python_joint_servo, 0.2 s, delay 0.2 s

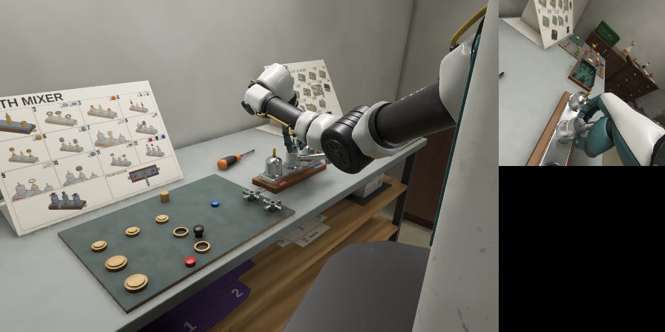R joints 44 35 51 -12 -94 82, 461 -646 98, 0 0 -100, -30 -95 0, 28, tips 10 26 124, 22 70 125, 6 67 125, -10 43 56, -22 42 51. Torso joints 352. Base. Camera 79 219 434, 48 -78 -39, -85 -53 2
arm.servo_j([0.772, 0.610, 0.886, -0.208, -1.640, 1.428])
arm.gripper.move(0.028)
arm.move_thumb(0.010, 0.026, 0.124)
arm.move_index(0.022, 0.070, 0.125)
arm.move_middle(0.006, 0.067, 0.125)
arm.move_ring(-0.010, 0.043, 0.056)
arm.move_little(-0.022, 0.042, 0.051)
torso.move(0.352)
base.move(0.000, 0.000, 0.000)

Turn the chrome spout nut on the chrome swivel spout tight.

arm.servo_j([0.794, 0.603, 0.860, -0.222, -1.635, 1.439])
arm.gripper.move(0.042)
arm.move_thumb(0.011, 0.016, 0.124)
arm.move_index(0.024, 0.077, 0.125)
arm.move_middle(0.006, 0.076, 0.125)
arm.move_ring(-0.010, 0.042, 0.058)
arm.move_little(-0.022, 0.041, 0.052)
